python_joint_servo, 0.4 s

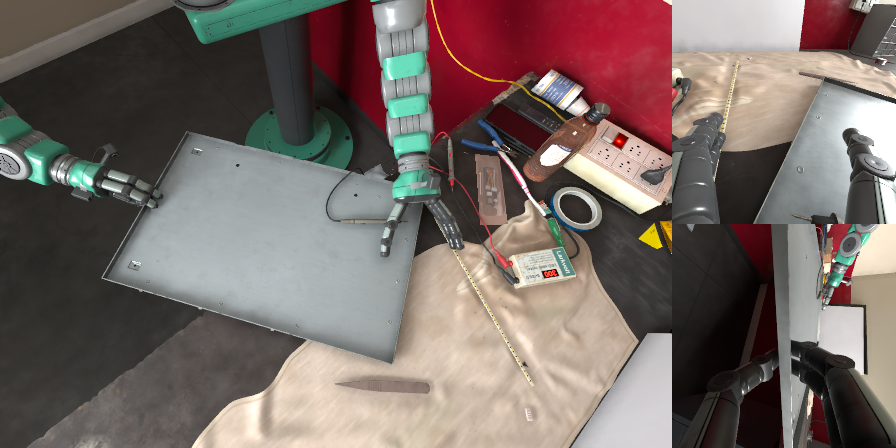R joints 41 22 23 20 35 27 -148, 519 -520 768, 62 70 -34, 22 26 94, 0, tips 0 -10 145, 12 6 146, -12 6 146. L joints 11 20 -29 20 19 -12 112, 868 -74 789, 87 -33 -37, -32 -94 9, 126, tips 0 75 145, 12 -74 147, -12 -74 147. Camera 978 -338 1395, -34 20 -92, 46 89 2
right.servo_j([0.714, 0.383, 0.402, 0.342, 0.602, 0.472, -2.587])
right.gripper.move(0.000)
right.move_thumb(0.000, -0.010, 0.145)
right.move_index(0.012, 0.006, 0.146)
right.move_middle(-0.012, 0.006, 0.146)
left.servo_j([0.184, 0.356, -0.513, 0.349, 0.327, -0.205, 1.954])
left.gripper.move(0.126)
left.move_thumb(0.000, 0.075, 0.145)
left.move_index(0.012, -0.074, 0.147)
left.move_middle(-0.012, -0.074, 0.147)

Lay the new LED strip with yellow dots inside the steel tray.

right.servo_j([0.717, 0.383, 0.401, 0.342, 0.600, 0.471, -2.584])
right.move_thumb(0.000, 0.004, 0.138)
right.move_index(0.012, -0.001, 0.143)
right.move_middle(-0.012, -0.006, 0.141)
left.servo_j([0.125, 0.339, -0.488, 0.368, 0.291, -0.207, 2.010])
left.move_thumb(0.000, 0.072, 0.145)
left.move_index(0.012, -0.071, 0.147)
left.move_middle(-0.012, -0.070, 0.147)
